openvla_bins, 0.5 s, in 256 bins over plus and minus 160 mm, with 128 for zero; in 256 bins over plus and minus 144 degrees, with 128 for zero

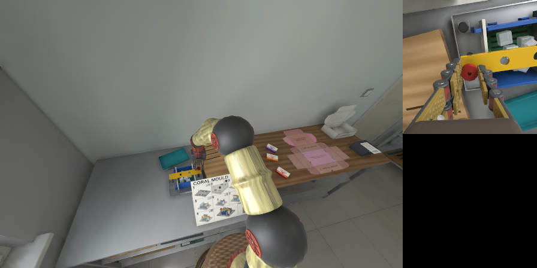R -19 233 967, 0 72 70, -99 8 -8, 25. Base. Camera 1834, 0 -72 -70

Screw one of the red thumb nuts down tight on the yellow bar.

128 133 134 128 128 128 31 128 128 128
